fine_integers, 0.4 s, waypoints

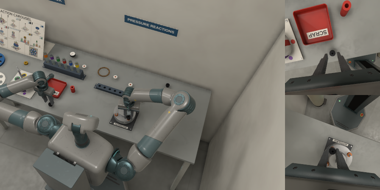R 430 -52 110, 1 1 -100, -33 94 0, 27. L 297 486 54, 0 0 -100, 8 -100 0, 40. Base. Camera -333 -439 1623, 52 21 -83, 46 -89 6
42977,-5221,10985,-5253,30852,79,2711,29653,48620,5424,-31385,-1197,18,3998,0,0,0

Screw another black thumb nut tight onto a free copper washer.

42917,-5272,11008,11927,28971,-16,955,29682,48596,5448,-31389,-1197,14,3998,-1,-6,0
